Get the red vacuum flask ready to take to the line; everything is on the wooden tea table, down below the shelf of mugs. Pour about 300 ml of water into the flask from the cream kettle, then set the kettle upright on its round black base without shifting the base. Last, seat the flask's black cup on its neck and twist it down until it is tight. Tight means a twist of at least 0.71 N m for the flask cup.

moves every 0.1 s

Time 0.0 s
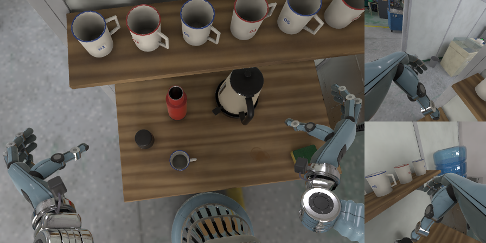C577 R575660295460561569582490556108t516523626i525655627m507655627r489656622l472656603e627618213 L433643271532561572595477477108t516477626i525345627m506345627r489344622l472344603e423647174

hold
Rt507504501i500504499m500501500
Rt536527500i501518492m500513499r500505499
Rt559558483i502532480m499537490r498520493l496505495
Rt553582457i503538468m498545482r495533484l491510489
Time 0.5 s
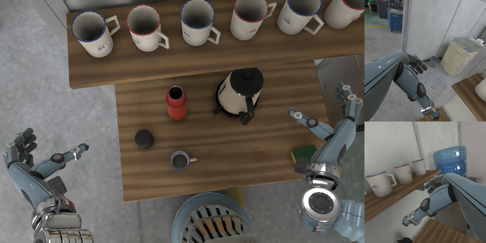C577 R575660295460561569582490556108t554549626i526674619m506673626r488664621l471657602e627618213 L433643271532561572595477477108t516477626i525345627m506345627r489344622l472344603e423647174

Rt513586439i503529469m498544468r493537476l486517478
Rt485561452m499525476r494528475l487516477
Rt480529477i501506491m500510488r497512486l492508489
Rt487509495i500498503m500500499r499504493l497503495
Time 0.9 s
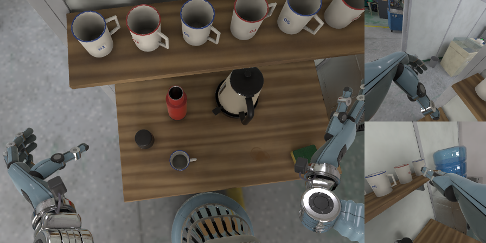C577 R575660295460561569582490556058t567635564i529703588m505716595r481703593l457672584e627618213 L433643271532561572595477477108t516477626i525345627m506345627r489344622l472344603e423647174

Rt497502499i498477522m500486514r500495505l499500500
Rt501499502i497449528m500456528r502474522l502489510
Rt502497503i496437518m500436522r504445526l506465520
Ri498450502m500438506r504436517l508445514
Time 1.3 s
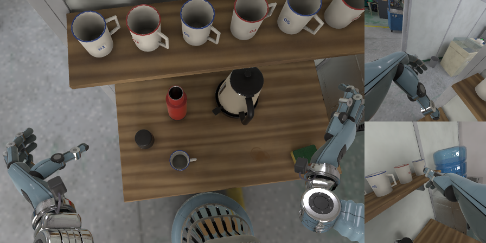C577 R575660295460561569582490556009t564636565i526652616m505670623r483674615l460656598e627618213 L433643271532561572595477477108t516477626i525345627m506345627r489344622l472344603e423647174

Rt502498502i499472497m500460497r503451502l506453502
Ri500488498
Rm500493500r501490498
Rr500495497l501495497
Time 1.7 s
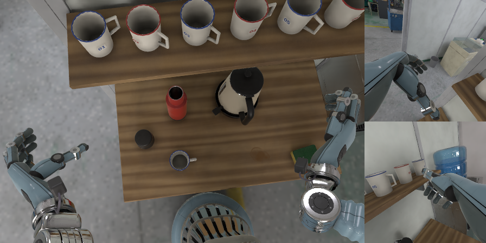C577 R575660295460561569582490556000t566634567i525624613m505631620r486625617l465610600e627618213 L433643271532561572595477477108t516477626i525345627m506345627r489344622l472344603e423647174

R500503500e497500496 L500503500
R500511501t499500500e493503491 L500511501e507502492
R500519501e492510491 L500518501e512504486
R500522501e495517496 L500522501e513508486
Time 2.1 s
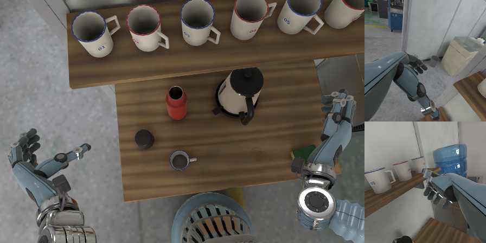C577 R575665295460561569582490556000t566634567i525624613m505630620r486621614l466606597e624620210 L432648272532561572595477477108t516477626i525345627m506345627r489344622l472344603e425648171

R501521500e499520499 L501521500500500500500e511512489
R501516499e502521499 L501516498e509513493
R500508498e502514498 L500507497e508507493
R500501498
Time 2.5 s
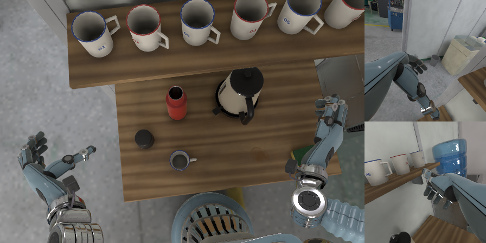C577 R575672295460561569582490556000t566634567i525624613m505630620r486621614l466606597e625628210 L433655271532561572595477477108t516477626i525345627m506345627r489344622l472344603e430653167

hold
hold
hold
hold
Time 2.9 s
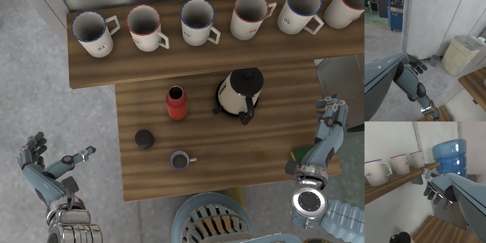C577 R575672295460561569582490556000t566634567i525624613m505630620r486621614l466606597e625628210 L432655271532561572595477477108t516477626i525345627m506345627r489344622l472344603e430652166

R501500500
R504499500500501502500
R508499501501503504500
R513499501501505507500
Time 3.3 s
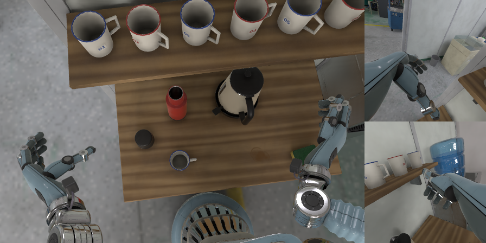C577 R578672295460558570584493554000t566634567i525624613m505630620r486621614l466606597e626629210 L432655271532561572595477477108t516477626i525345627m506345627r489344622l472344603e430652166

R519500502501506510500e513508497
R524501502501508512500e516510496
R527503502502509514500e519514498
R529506503502511517500e522518500
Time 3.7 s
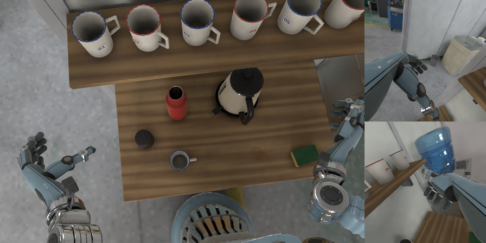C577 R589672296458548577590510543000t566634567i525624613m505630620r486621614l466606597e634634208 L432655271533561572595477477108t516477626i525345627m506345627r489344622l472344603e430652166

R531510503501512519500e524521502
R532515503500513520500e525524504
R530521503499513522500e525527506
R526528503497513524500e525531510
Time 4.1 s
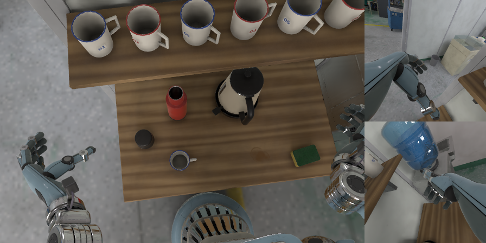C577 R602679298459535584588541526000t566634567i525624613m505630620r486621614l466606597e646646210 L433655271533561572595477477108t516477626i525345627m506345627r489344622l472344603e430652167

R521534503496514525500e523534514
R514540504494513524500e520537519
R505546504492512524500e516540524
R495550504491511523500e512542530
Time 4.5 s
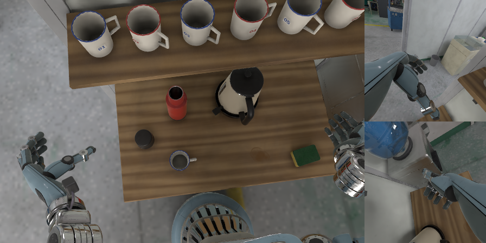C577 R606698300463529588569573505000t566634567i525624613m505630620r486621614l466606597e655663219 L433655271532561572595477477108t516477626i525345627m506345627r489344622l472344603e430652166

R484552502489510521500e507542536
R472552500487508519500e499541543
R461551497486505516500e490541549 L500500500
R453549493485503512500e481537553
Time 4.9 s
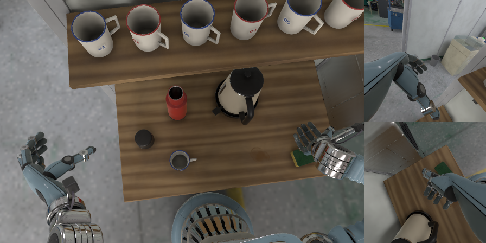C577 R595719300464535587548587485000t566634567i525624613m505630620r486621614l466606597e655682238 L433655271532561572595477477108t516477626i525345627m506345627r489344622l472344603e430652167

R448545488485501508500e473532554
R446540483485499503500e465525554
R447536481488497499500e457515551
R451530483492494494500e452507547
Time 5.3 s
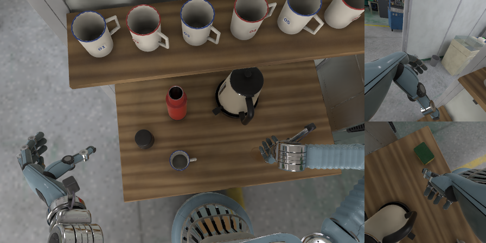C577 R569739292462551577545583467000t566634567i525624613m505630620r486621614l466606597e640693262 L433655271532561572595477478108t516477626i525345627m506345627r489344622l472344603e430652167

R458525486496492491500e449501541
R465522490500490488500e449494534 L500500499
R471520493503489487500e449490528
R477517495506489486500e447485522
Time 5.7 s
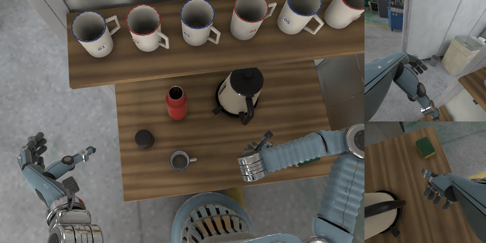C577 R554749288461557573564573477000t566634567i525624613m505630620r486621614l466606597e616691278 L433655271532561572595477477108t516477626i525345627m506345627r489344622l472344603e430652166

R483515497508488484500e448481518
R488510501510488483500e446478512
R493507505512489483500e447478507
R496502509515490483500e448476503
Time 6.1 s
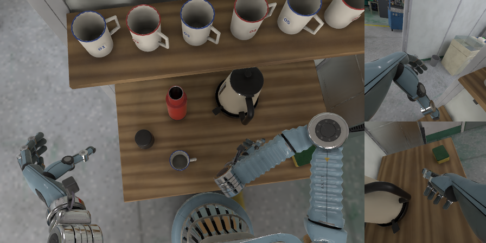C577 R549754290462553576583555502000t566634567i525624613m505630620r486621614l466606597e592682284 L433655271532561572595477477108t516477626i525345627m506345627r489344622l472344603e430652167

R500498512516490484500e451478498
R505495515516492484500e455481494
R512494515517495486500e461486493
R518495512517498488500e465492493
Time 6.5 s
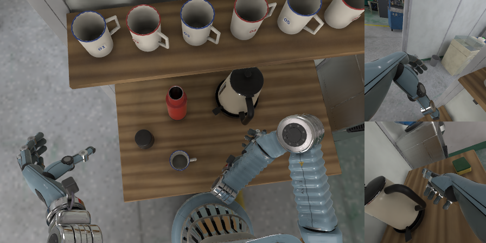C577 R552751297464540584592531524000t566634567i525624613m505630620r486621614l466606597e572674282 L432655271532561572595477477108t516477626i525345627m506345627r489344622l472344603e430652166

R525497509516502490500e471500494
R528496507515504492500e476506494
R528496505515503493500e480509496
R526494504515502495500e482509496
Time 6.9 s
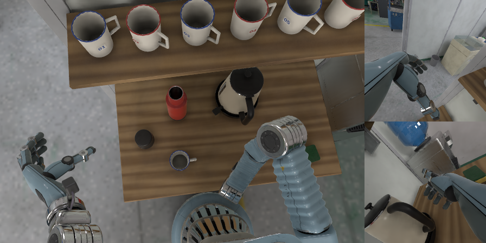C577 R564748301470522593595513528000t566634567i525624613m505630620r486621614l466606597e560675280 L433655271532561572595477477108t516477626i525345627m506345627r489344622l472344603e430652166

R522493503513502496500e485509496
R518492503512501497500e488507497
R514492503510500497500e490507497
R510492502509500498500e492505498
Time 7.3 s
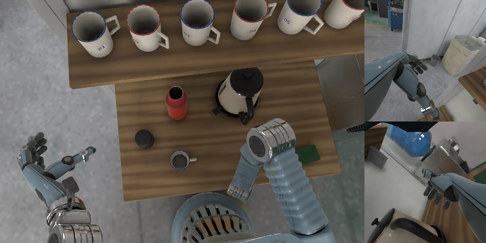C577 R571743303470506595595503530000t566634567i525624613m505630620r486621614l466606597e554678278 L433655271532561572595477477108t516477626i525345627m506345627r489344622l472344603e430652166

R508493502507500499500e494503498
R506495501505500499500e495503498
R503497501503500499500
hold
